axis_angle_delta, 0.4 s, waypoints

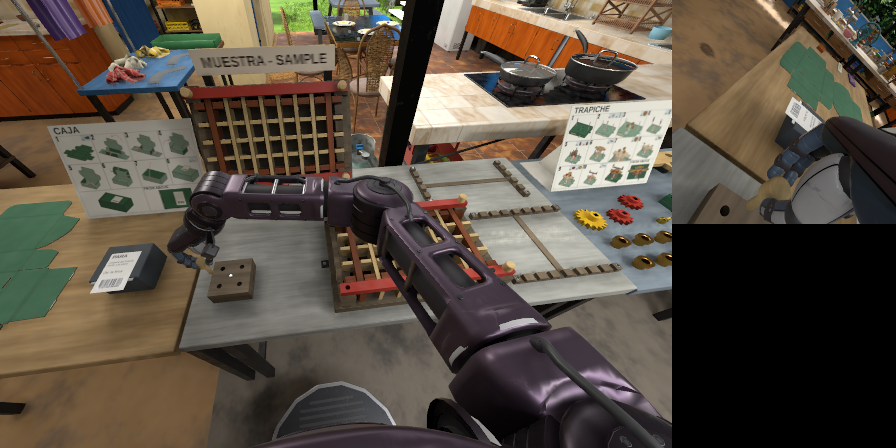R 426 246 163, 0 1 -100, 7 100 1, 15, tips 13 24 104, 20 51 106, 5 53 105, -8 34 50, -18 33 45. Base. Camera 128 -9 601, 64 -8 -76, -12 -99 0

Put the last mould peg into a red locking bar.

position: -1.9 -9.1 2.7; rotation: -0.03 0.95 0.30 0.2; gripper: 0.0; thumb: 0.1 0.9 -0.2; index: -0.1 -0.6 -0.2; middle: 0.0 -0.4 -0.1; ring: 0.0 0.1 -0.1; little: 0.0 0.2 -0.2
base: 0.0 0.0 0.0
